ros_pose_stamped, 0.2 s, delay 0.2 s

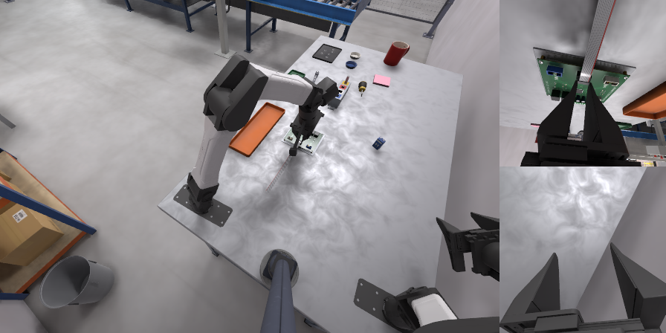R 306 -338 132, 64 19 -74, 53 -81 26, 75. L 448 115 39, 41 -3 -91, 8 100 1, 16. Camera -98 34 633, 48 27 -83, 48 -87 0
right_pose: {position: {x: 0.3062, y: -0.3385, z: 0.1324}, orientation: {x: 0.880, y: 0.311, z: 0.359, w: 0.020}}
right_gripper: {position: 0.0750}
left_pose: {position: {x: 0.4485, y: 0.1152, z: 0.0388}, orientation: {x: 0.038, y: 0.977, z: -0.005, w: 0.212}}
left_gripper: {position: 0.0158}

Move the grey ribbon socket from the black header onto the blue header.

left_pose: {position: {x: 0.4479, y: 0.1154, z: 0.0505}, orientation: {x: 0.038, y: 0.977, z: -0.005, w: 0.212}}
left_gripper: {position: 0.0058}
